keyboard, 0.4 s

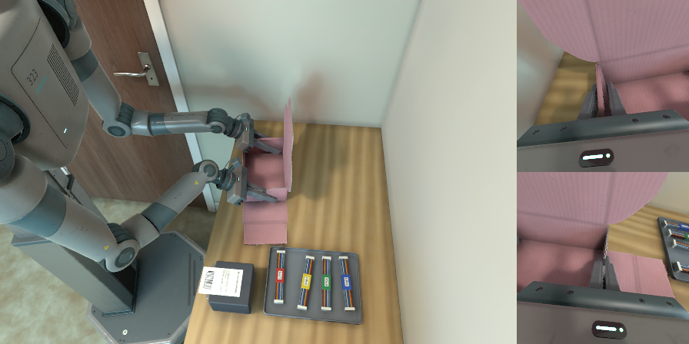R -2 992 667, 80 60 0, 0 0 -100, 2. L 18 987 893, 79 62 3, 0 6 -100, 22. Base. Camera 1794, -4 78 62, 100 5 0

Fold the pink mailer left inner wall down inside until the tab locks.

R> w1 x2 L> r2 x7
